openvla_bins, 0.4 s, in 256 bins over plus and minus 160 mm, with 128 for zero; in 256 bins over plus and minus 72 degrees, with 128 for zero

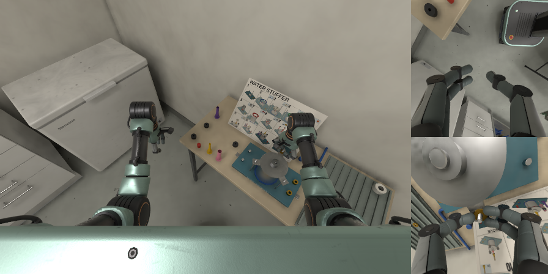R 373 74 806, 10 55 83, -49 -70 52, 13, tips 0 -16 129, 12 14 130, -12 15 131. L -209 40 759, 0 54 84, -1 84 -54, 24, tips 0 21 145, 12 -20 146, -12 -20 147. Base. Head 0 57. Camera 1654, 0 -54 -84

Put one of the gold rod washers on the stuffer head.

128 128 128 128 128 128 21 128 127 129 128 129 129 128 129 129 128 128 128 128 128 128 49 128 128 128 128 128 128 128 128 128 128 128 128 128 128
